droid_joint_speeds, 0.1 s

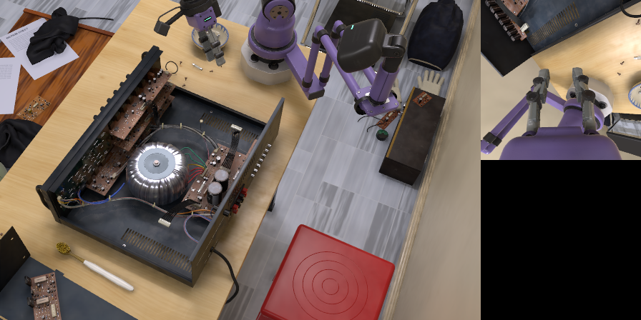R joints 19 -4 127 -58 65 19, 177 65 152, -18 45 -88, 19 -86 -48, 32. Camera 506 887 1105, -25 -48 -84, -93 38 5

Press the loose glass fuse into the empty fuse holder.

[0.58, 0.48, -0.13, 0.35, 0.22, -2.79, 0.70]
